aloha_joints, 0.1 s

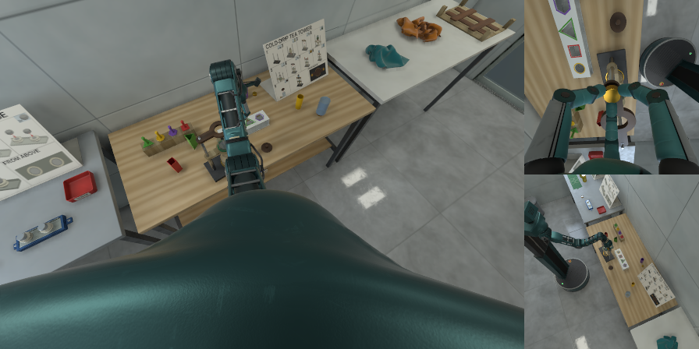R joints -16 41 82 -10 -84 -166, 623 131 291, 0 0 -100, -100 2 0, 22, tips 0 -19 151, 17 10 151, -17 10 152. Torso joints 770. Base. Camera 91 3 882, 43 2 -90, 6 -100 0
[-0.272, 0.719, 1.423, -0.182, -1.466, -2.897, 0.15, 0.000, -0.019, 0.151, 0.017, 0.010, 0.151, -0.017, 0.010, 0.152, 0.770, 0.000, 0.000, 0.000]

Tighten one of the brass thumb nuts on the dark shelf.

[-0.326, 0.764, 1.332, -0.463, -1.555, -2.493, 0.05, 0.000, -0.011, 0.147, 0.006, 0.004, 0.146, -0.005, 0.003, 0.146, 0.770, 0.000, 0.000, 0.000]
